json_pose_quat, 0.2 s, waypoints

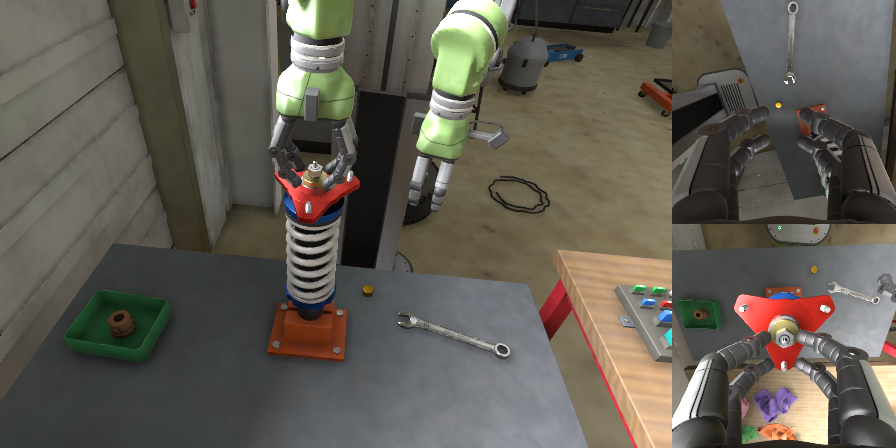R 605 -67 408, 0 0 -100, -9 100 0, 28, tips 18 -22 146, 18 22 146, -18 21 147, -18 -21 147. L 491 111 322, 0 0 -100, 98 -20 0, 33, tips 18 24 146, 18 -24 147, -18 -24 146, -18 24 146. Base. Camera 1073 21 726, -75 -8 -65, -16 98 6
{"right": {"position": [0.605, -0.067, 0.408], "rotation": [0.002, 0.044, -0.999, 0.001], "gripper": 0.028, "thumb": [0.018, -0.022, 0.146], "index": [0.018, 0.022, 0.146], "middle": [-0.018, 0.021, 0.147], "ring": [-0.018, -0.021, 0.147]}, "left": {"position": [0.491, 0.111, 0.322], "rotation": [0.001, -0.773, -0.634, -0.002], "gripper": 0.033, "thumb": [0.018, 0.024, 0.146], "index": [0.018, -0.024, 0.147], "middle": [-0.018, -0.024, 0.146], "ring": [-0.018, 0.024, 0.146]}, "base": [0.000, 0.000, 0.000]}

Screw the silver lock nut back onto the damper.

{"right": {"position": [0.602, -0.058, 0.408], "rotation": [0.000, 0.305, -0.952, -0.002], "gripper": 0.027}, "left": {"thumb": [0.018, 0.025, 0.146], "middle": [-0.018, -0.025, 0.146]}}
